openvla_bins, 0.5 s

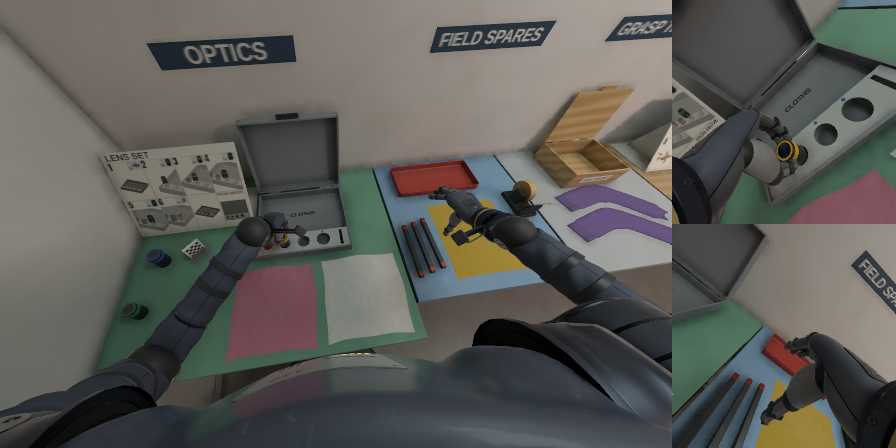R 311 -30 672, -9 24 97, -24 -95 21, 96, tips 15 -12 123, 21 106 124, 4 106 125, -13 107 122, -28 104 102. L -175 41 727, -1 56 83, 2 83 -56, 27, tips 16 -25 124, 24 -66 125, 7 -67 125, -10 -43 56, -22 -42 51. Base. Head -9 57. Camera 1509, 0 -55 -84

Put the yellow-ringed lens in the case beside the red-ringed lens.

128 128 128 128 128 128 255 128 128 128 128 128 128 128 128 128 128 128 128 128 128 128 128 138 143 127 129 128 32 128 128 128 128 128 128 128 128 128 128 128 128 128 128 128 128 128 128 128 128
